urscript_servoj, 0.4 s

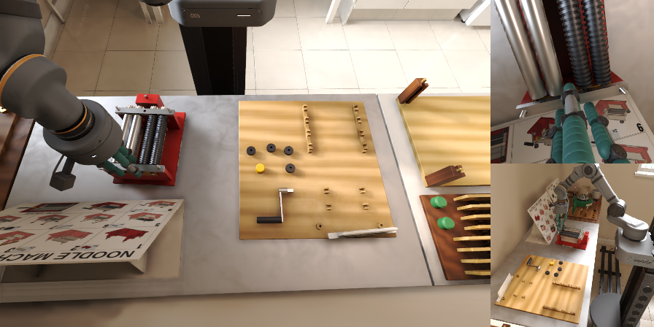R joints 40 -28 37 101 -13 48 129, 557 -180 106, 0 0 -100, -44 90 0, 32. Torso joints 768. Base. Camera 764 80 632, -37 3 -93, 3 100 2
servoj([0.6935, -0.4835, 0.6519, 1.7631, -0.2187, 0.8414, 2.2529])
rq_move(191)
set_torso([0.768])
set_base([0.000, 0.000, 0.0000])

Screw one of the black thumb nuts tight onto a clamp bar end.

servoj([0.6893, -0.4816, 0.6237, 1.7607, -0.2291, 0.8772, 2.2368])
rq_move(194)
set_base([0.000, 0.000, 0.0001])
